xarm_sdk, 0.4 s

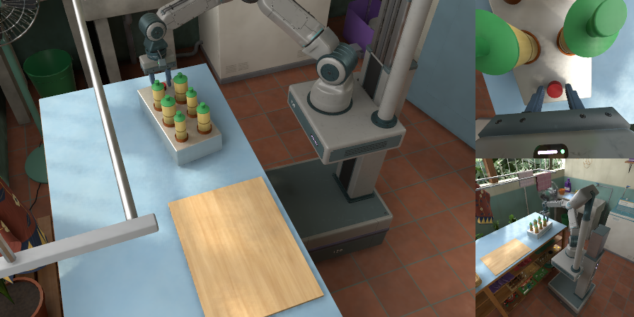R 637 -164 896, 0 1 -100, 99 15 0, 42. Base. Camera 753 1121 1896, -20 -64 -74, -96 29 0
arm.set_servo_cartesian([636.7, -163.9, 896.4, -180.0, -0.7, 98.6])
arm.set_gripper_position(327)
base.move(0.0, 0.0, 0.0)

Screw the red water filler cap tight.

arm.set_servo_cartesian([636.8, -163.8, 896.3, -180.0, -0.7, 94.9])
arm.set_gripper_position(0)
